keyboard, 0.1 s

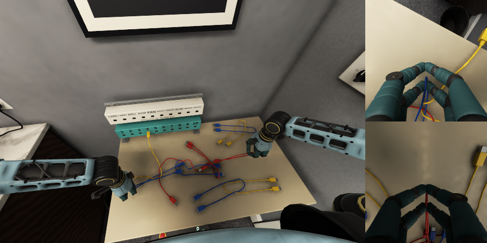R 336 597 302, 1 100 0, 15 0 -99, 0, tips 18 -6 130, 19 5 130, -19 5 131, -19 -5 131. L -224 624 143, 0 100 0, -55 0 84, 0, tips 19 3 132, 19 -6 132, -19 -5 132, -19 4 132. Base. Camera 1449, 0 77 63, 100 0 0

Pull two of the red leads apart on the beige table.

R> d15 f1 w2 e1
